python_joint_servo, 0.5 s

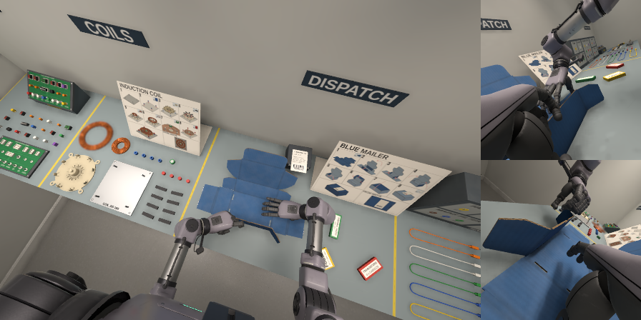R joints 2 1 77 47 -88 -103, 338 -142 871, -2 17 -99, -12 98 17, 96, tips 17 -37 107, 29 131 106, 5 133 105, -19 133 102, -45 124 83. L joints -32 -7 107 59 -62 -72, 220 43 924, 1 -48 -88, -64 67 -37, 29, tips 15 -16 108, 24 -77 110, 5 -44 75, -11 -40 66, -27 -38 60. Torso joints 701. Base. Camera 214 16 1788, 35 10 -93, 28 -96 0
right.servo_j([0.033, 0.018, 1.341, 0.824, -1.529, -1.797])
right.gripper.move(0.096)
right.move_thumb(0.017, -0.037, 0.107)
right.move_index(0.029, 0.131, 0.106)
right.move_middle(0.005, 0.133, 0.105)
right.move_ring(-0.019, 0.133, 0.102)
right.move_little(-0.045, 0.124, 0.083)
left.servo_j([-0.550, -0.120, 1.863, 1.033, -1.075, -1.263])
left.gripper.move(0.029)
left.move_thumb(0.015, -0.016, 0.108)
left.move_index(0.024, -0.077, 0.110)
left.move_middle(0.005, -0.044, 0.075)
left.move_ring(-0.011, -0.040, 0.066)
left.move_little(-0.027, -0.038, 0.060)
torso.move(0.701)
base.move(0.000, 0.000, 0.000)

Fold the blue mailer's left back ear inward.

right.servo_j([0.049, -0.113, 1.273, 0.442, -1.453, -1.761])
right.move_thumb(0.015, -0.037, 0.107)
right.move_index(0.029, 0.132, 0.104)
right.move_middle(0.005, 0.132, 0.106)
right.move_ring(-0.019, 0.133, 0.101)
right.move_little(-0.045, 0.125, 0.081)
left.servo_j([-0.552, -0.114, 1.865, 1.037, -1.073, -1.261])
left.move_ring(-0.011, -0.040, 0.067)
base.move(0.000, 0.000, -0.001)
